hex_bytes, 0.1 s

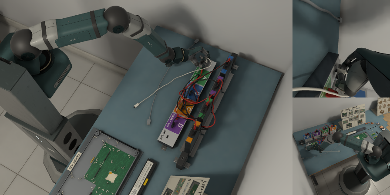R 198 1385 863, 72 57 -39, 51 -7 86, 1, tips 14 35 106, 18 57 108, 7 45 63. Base. Camera 1431, -7 89 45, 100 7 0

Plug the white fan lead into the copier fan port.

8008018107F980080DFFF8008207ED8017E67ED800800800800800800
